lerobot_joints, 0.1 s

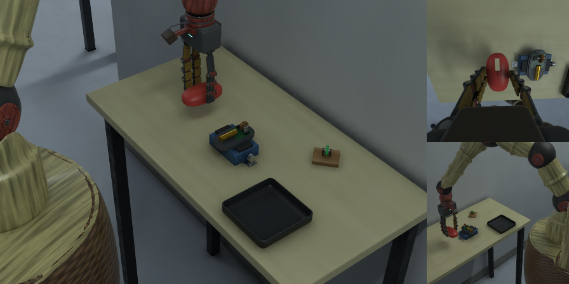R joints -3 35 29 80 0 36 24, 660 37 105, 0 -1 -100, -34 -94 1, 57. Torso joints 337. Camera -457 -736 1063, 64 42 -64, 55 -83 0
{"j1.pos": -3.3, "j2.pos": 34.7, "j3.pos": 28.9, "j4.pos": 80.0, "j5.pos": -0.5, "j6.pos": 36.1, "j7.pos": 23.9, "grip.pos": 43, "t1.pos": 336.6}

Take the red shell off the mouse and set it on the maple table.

{"j1.pos": -4.7, "j2.pos": 38.8, "j3.pos": 29.6, "j4.pos": 77.3, "j5.pos": 0.4, "j6.pos": 33.6, "j7.pos": 24.5, "grip.pos": 34, "t1.pos": 336.5}
